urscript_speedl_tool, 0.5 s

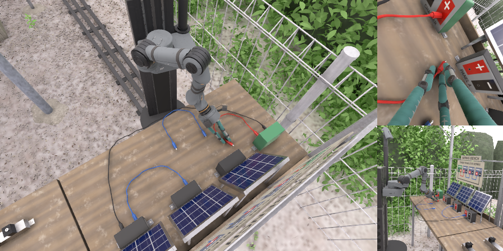R 252 1070 491, 61 64 -47, 51 -77 -38, 27. Base. Camera 1093, 4 88 47, 100 -4 0

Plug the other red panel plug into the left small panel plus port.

speedl(in_tool([0.000, -0.002, 0.005, 0.00, 0.00, 0.00]), a=5)
rq_move(255)
set_base([0.000, 0.000, 0.000])
